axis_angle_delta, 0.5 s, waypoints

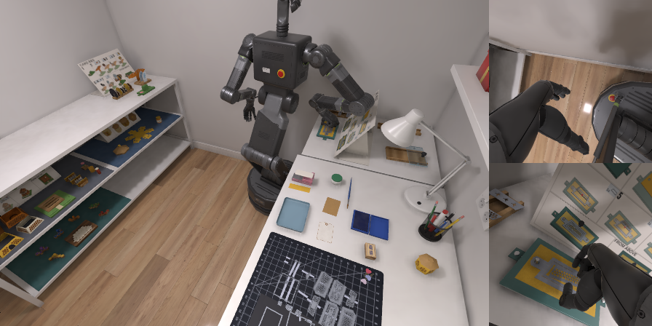R 152 -291 788, 11 4 -99, 24 -97 -2, 19, tips 17 23 106, 17 72 107, 6 44 72, -10 40 64, -21 39 58. L 68 298 688, -29 -45 -85, -34 -78 53, 96, tips 15 12 123, 21 -106 124, 4 -106 125, -13 -107 122, -28 -104 102. Base. Camera -1214 -748 1710, 55 50 -67, 63 -77 -6

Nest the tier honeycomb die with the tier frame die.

right position: 0.0 -0.3 0.7; rotation: 0.36 -0.80 -0.48 0.4; gripper: 2.0; thumb: 0.0 -0.1 0.1; index: 0.0 -0.1 0.1; middle: 0.0 0.0 0.2; ring: 0.0 0.0 0.2; little: 0.0 0.0 0.2
left position: 0.0 0.0 0.0
base: 0.0 0.0 0.0
